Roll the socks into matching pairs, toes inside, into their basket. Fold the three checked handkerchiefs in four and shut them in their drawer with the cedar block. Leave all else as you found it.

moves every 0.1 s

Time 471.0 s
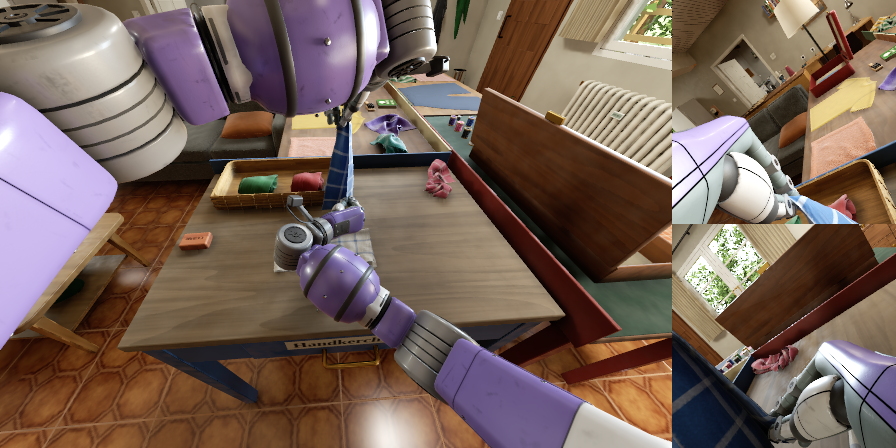C545 R509595364505528596600500495000t515541626i522553626m504548626r487547622e537593274 L504545369482594530532534412000t513458625i520450625m504452626r487453622e455514295 E495545

hold
hold
Ri497485494
hold
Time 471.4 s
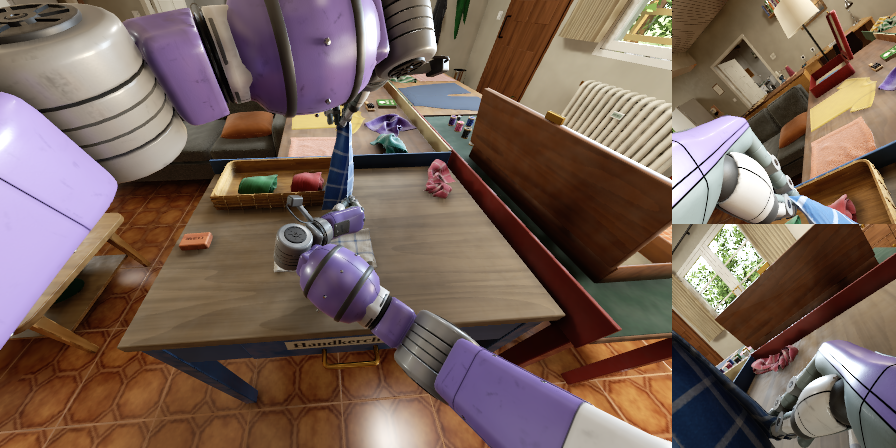C545 R509595364505528596600500495000t515544625i522553627m504548626r487547622e537593274 L504545369482594530532534412000t513458625i520450625m504452626r487453622e456514295 E495545

hold
hold
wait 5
R500498500 L499498499
R500486497 L497487496
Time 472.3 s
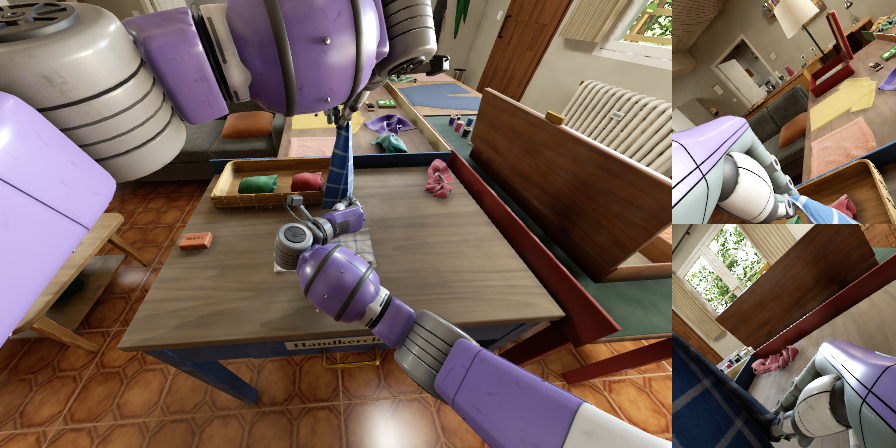C545 R509594363505528596600500495000t514544625i521554627m503548626r487547622e537593274 L504544369482594530532534412000t513458625i520450625m504452626r487453622e455514295 E495545

R500473494 L494474494
R501467493 L492468492
R501469494e504495507 L492471492
R503479495497496497500 L490482493499501499500
